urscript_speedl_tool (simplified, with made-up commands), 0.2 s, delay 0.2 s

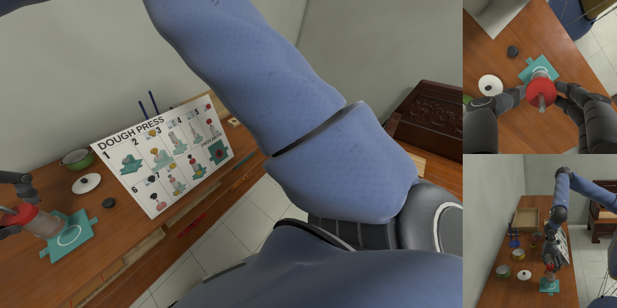R -523 375 155, 0 100 0, 4 0 -100, 50, tips 0 -36 177, 15 36 178, -15 36 178. Base. Camera 1353, 0 73 69, 100 0 0

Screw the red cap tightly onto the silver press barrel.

speedl(in_tool([0.005, -0.001, 0.005, 0.00, 0.00, 1.84]), a=5)
rq_move(197)
set_thumb([0.000, 0.000, 0.000])
set_index([0.000, 0.000, 0.000])
set_middle([0.000, 0.000, 0.000])
set_base([0.000, 0.000, 0.00])
